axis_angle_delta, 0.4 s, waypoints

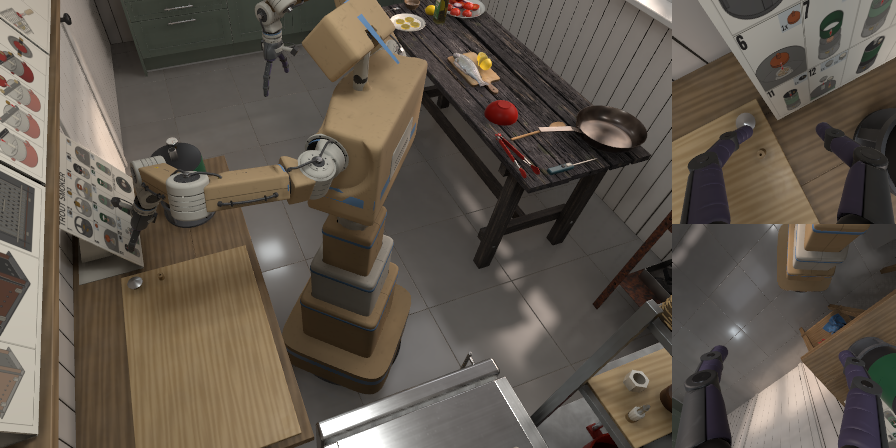R 371 -174 1237, 0 0 -100, 0 100 0, 126, tips 0 -74 146, 0 74 147. L 524 448 1043, 40 12 -91, 29 -96 0, 74, tips 0 46 146, 0 -45 147. Base. Camera -332 1029 2148, 24 -60 -77, -92 -39 2

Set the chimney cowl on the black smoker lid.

right position: 0.0 0.0 0.0
left position: -1.4 8.6 -9.1; rotation: 0.12 -0.28 0.95 8.4; gripper: 7.5
base: 0.0 0.0 0.0
